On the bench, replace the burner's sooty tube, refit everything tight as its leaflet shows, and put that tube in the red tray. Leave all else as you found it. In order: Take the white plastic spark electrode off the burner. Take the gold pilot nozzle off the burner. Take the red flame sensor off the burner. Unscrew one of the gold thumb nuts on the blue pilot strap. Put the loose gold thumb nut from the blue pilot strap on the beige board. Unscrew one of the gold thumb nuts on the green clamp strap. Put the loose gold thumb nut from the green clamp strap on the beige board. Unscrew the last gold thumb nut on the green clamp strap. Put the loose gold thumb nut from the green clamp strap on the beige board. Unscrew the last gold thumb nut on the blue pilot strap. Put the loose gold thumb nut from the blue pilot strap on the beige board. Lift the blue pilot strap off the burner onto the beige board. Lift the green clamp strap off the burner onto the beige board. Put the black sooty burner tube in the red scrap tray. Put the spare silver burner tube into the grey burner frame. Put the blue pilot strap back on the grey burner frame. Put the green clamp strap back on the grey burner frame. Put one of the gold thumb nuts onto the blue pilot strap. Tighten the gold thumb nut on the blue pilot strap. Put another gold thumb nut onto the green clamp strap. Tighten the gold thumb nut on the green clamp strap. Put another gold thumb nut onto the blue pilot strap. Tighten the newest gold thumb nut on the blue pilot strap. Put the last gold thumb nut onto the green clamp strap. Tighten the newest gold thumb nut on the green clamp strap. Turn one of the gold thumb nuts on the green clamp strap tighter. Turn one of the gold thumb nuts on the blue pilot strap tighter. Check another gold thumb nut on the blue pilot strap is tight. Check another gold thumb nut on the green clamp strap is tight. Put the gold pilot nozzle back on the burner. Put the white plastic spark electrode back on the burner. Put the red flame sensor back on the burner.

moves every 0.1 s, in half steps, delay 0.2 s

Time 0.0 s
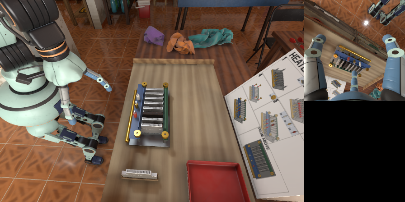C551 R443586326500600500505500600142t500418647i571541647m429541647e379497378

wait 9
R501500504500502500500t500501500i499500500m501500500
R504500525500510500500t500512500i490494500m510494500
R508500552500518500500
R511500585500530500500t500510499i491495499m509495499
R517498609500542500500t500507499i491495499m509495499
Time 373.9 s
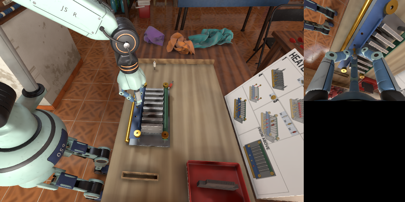C551 R478612344500600500600500494007t500489645i511506646m490505646e409499325

R498504500500500498500
R498508500499500496500
R498508500
R500508500
R500510500
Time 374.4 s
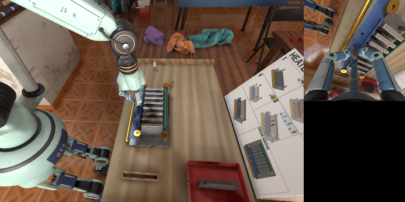C551 R478613344502600500600498494007t500489645i511506646m490505646e409499325

R500512500
R500512500t500522486i472482476m530485476
R500512500
R500512500
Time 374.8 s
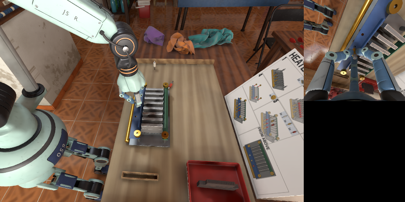C551 R478615344502600500600498494007t500489645i511506645m490505646e410500326

hold
hold
hold
R500510500
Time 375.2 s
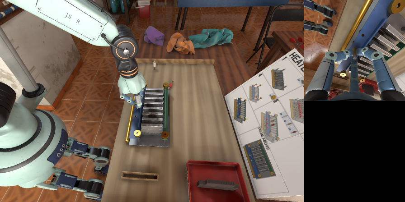C551 R478616344502600500600498494007t500489645i511506645m490506646e411500326

R500518500
R500522500
R500526500
R502524500
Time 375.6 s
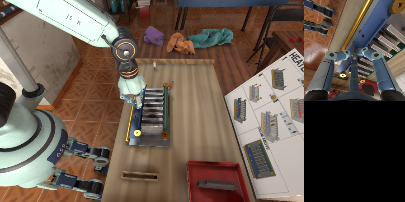C551 R478618344502600500600498494007t500489645i511506645m490506645e412501326

R500520500i471484477m529484477
R500522500
R500520500498500500500
R500512500
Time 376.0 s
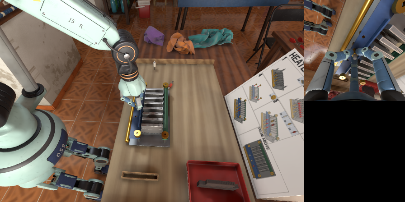C551 R478619345502600500600497494007t500490645i511506645m490506645e413501326

R500506500
R500502500
R500500500
R502500500
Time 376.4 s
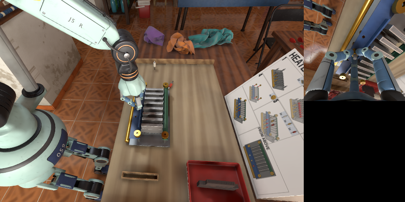C551 R478619345502600499600498494007t500490645i511506645m490506645e413501326

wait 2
R500500500t500517490i477487484m523487483
R500500500500498500500t500506497i492495496m508495496
R500500500500500500500t500499500i501500500m499500500
R500500498500504500500t500497500i502501500m498502500
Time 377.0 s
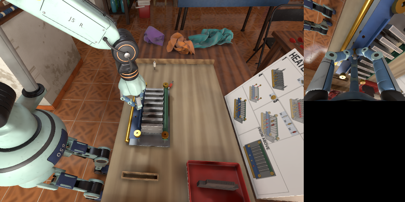C551 R478619345502600499600498494007t500489645i511506645m490505646e413501326

R500500498500500500500t500496500i504502500m496502500
R500498500
R500488500m498501500
R500476500t500498500i501501500m498502500
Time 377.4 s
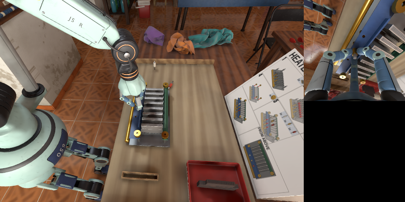C551 R478619344502600499600498494015t500485645i514508646m487507646e412501326

R500464500t500497500i501501500m498502500
R501458504t500497501
R506466525i501501501
R513480553t500498501
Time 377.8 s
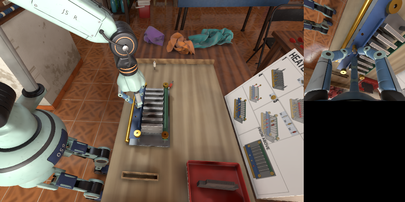C551 R478611345502600499600497494021t500482646i516509646m484509646e408499325

R522490583
R527496605
R530500614502502501500m499500501
R530500616
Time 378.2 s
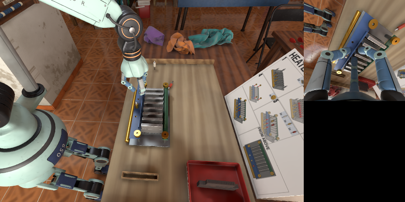C551 R482608358502600499600498494023t500480646i517510647m483510646e411500329

R530500618
R529500621
R530502618502500501500
R530502616
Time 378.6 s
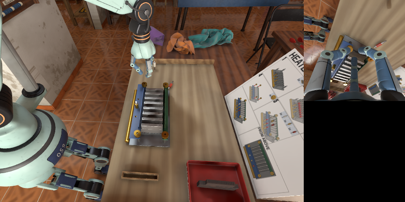C551 R489608384501600499600499493024t500480647i517510647m482510647e421508340

R530506616
R529510612
R523526589
R517538562502500500500
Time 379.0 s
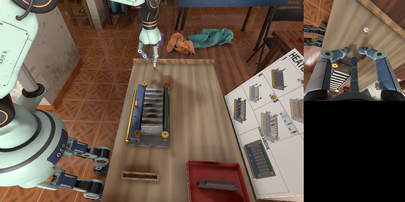C551 R495609410500600499600500493024t500480647i517510647m482510647e430520355

R509536531
R502526510
R500512500
R500504498
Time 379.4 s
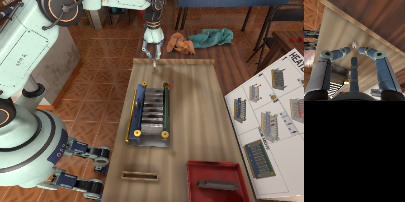C551 R498616422500600499600500493024t500480647i517510647m482510647e435533366

hold
hold
R500514500t500499500i501501500m499501500
R500528500
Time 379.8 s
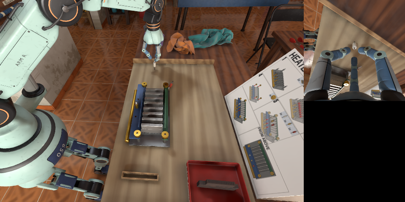C551 R498617421500600500600500493024t500480647i517510647m482510647e435533366

R502540501
R502544500i501500500
R500530500
hold
